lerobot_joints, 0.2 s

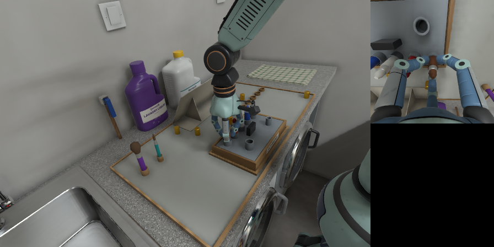R joints -7 10 125 -3 40 -49, 363 41 85, -1 -2 -100, 52 85 -3, 16, tips 0 -16 146, 16 9 147, -13 8 147. Torso joints 296. Base. Camera 96 469 475, 61 -58 -55, -75 -65 -15
{"j1.pos": -7.2, "j2.pos": 9.8, "j3.pos": 125.0, "j4.pos": -3.3, "j5.pos": 39.6, "j6.pos": -48.6, "grip.pos": 11, "thumb_x.pos": 0.0, "thumb_y.pos": -15.7, "thumb_z.pos": 146.3, "index_x.pos": 15.6, "index_y.pos": 8.6, "index_z.pos": 146.5, "middle_x.pos": -12.8, "middle_y.pos": 7.6, "middle_z.pos": 146.5, "t1.pos": 295.7, "forward.pos": 0.0, "left.pos": 0.0, "turn_left.pos": 0.0}

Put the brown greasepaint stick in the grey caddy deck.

{"j1.pos": -8.1, "j2.pos": 9.2, "j3.pos": 124.7, "j4.pos": -5.5, "j5.pos": 40.5, "j6.pos": -46.1, "grip.pos": 16, "thumb_x.pos": 0.0, "thumb_y.pos": -19.7, "thumb_z.pos": 146.3, "index_x.pos": 19.1, "index_y.pos": 10.1, "index_z.pos": 146.5, "middle_x.pos": -15.8, "middle_y.pos": 9.6, "middle_z.pos": 146.5, "t1.pos": 295.7, "forward.pos": 0.0, "left.pos": 0.0, "turn_left.pos": 0.0}
